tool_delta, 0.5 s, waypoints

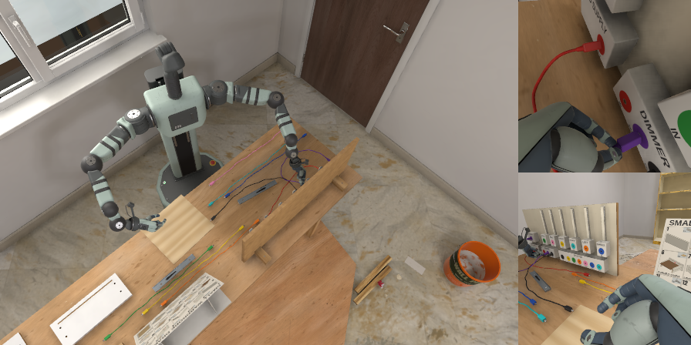R -383 1691 667, 44 62 65, 83 -1 -55, 15, tips 13 20 104, 13 59 105, 5 37 62, -8 34 55. L 319 1840 941, 6 53 -85, -52 -71 -48, 0, tips 12 -32 104, 14 -46 105, 5 -37 59, -8 -34 53. Base. Camera 1892, 4 88 48, 100 -5 0

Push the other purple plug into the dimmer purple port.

R500500500500500500501t500500500i500500500m500499500r500500500 L512509509500501500501t502483493i503517492m500500495r500500497 B500500500
